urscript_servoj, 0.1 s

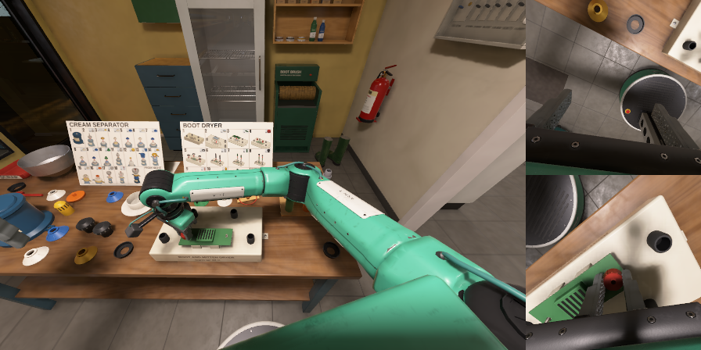R joints 73 -1 -82 92 -108 98 132, 478 146 104, 1 1 -100, 67 74 1, 24. L joints 150 83 -128 124 108 -104 41, 400 428 316, 0 0 -100, 0 -100 0, 110. Torso joints 550. Base. Head -15 42. Camera 135 -19 618, 72 -19 -67, -26 -97 0
servoj([1.2671, -0.0136, -1.4227, 1.6002, -1.8852, 1.7148, 2.2961]) # right
rq_move(199) # right
servoj([2.6210, 1.4446, -2.2415, 2.1630, 1.8781, -1.8147, 0.7143]) # left
rq_move(0) # left
set_torso([0.550])
set_base([0.000, 0.000, 0.0000])
set_head([-0.2621, 0.7334])

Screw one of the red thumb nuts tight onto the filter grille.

servoj([1.2279, -0.0187, -1.3824, 1.6031, -1.9313, 1.7532, 2.7797]) # right
rq_move(223) # right
set_base([0.000, 0.000, -0.0001])
